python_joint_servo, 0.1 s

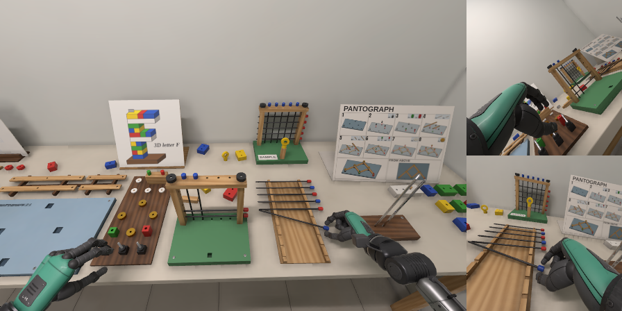R joints -20 37 3 110 35 -26 34, 448 -296 789, 34 41 -85, 93 -29 23, 9, tips 15 30 124, 15 64 125, 6 43 74, -10 40 66, -22 39 59. L joints -37 2 36 120 112 -56 -93, 320 305 874, 67 -34 -66, -58 31 -75, 36, tips 19 -16 126, 21 -67 126, 4 -67 125, -9 -33 68, -20 -33 62. Torso joints 289. Base. Head 0 35. Camera 123 0 1354, 77 0 -64, 0 -100 0
right.servo_j([-0.353, 0.644, 0.047, 1.922, 0.619, -0.452, 0.589])
right.gripper.move(0.009)
right.move_thumb(0.015, 0.030, 0.124)
right.move_index(0.015, 0.064, 0.125)
right.move_middle(0.006, 0.043, 0.074)
right.move_ring(-0.010, 0.040, 0.066)
right.move_little(-0.022, 0.039, 0.059)
left.servo_j([-0.647, 0.034, 0.622, 2.097, 1.956, -0.984, -1.626])
left.gripper.move(0.036)
left.move_thumb(0.019, -0.016, 0.126)
left.move_index(0.021, -0.067, 0.126)
left.move_middle(0.004, -0.067, 0.125)
left.move_ring(-0.009, -0.033, 0.068)
left.move_little(-0.020, -0.033, 0.062)
torso.move(0.289)
base.move(0.000, 0.000, 0.000)
head.move(0.002, 0.616)

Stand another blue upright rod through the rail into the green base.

right.servo_j([-0.345, 0.642, 0.037, 1.907, 0.620, -0.442, 0.584])
right.move_middle(0.006, 0.043, 0.073)
left.move_ring(-0.010, -0.033, 0.067)
left.move_little(-0.019, -0.033, 0.062)
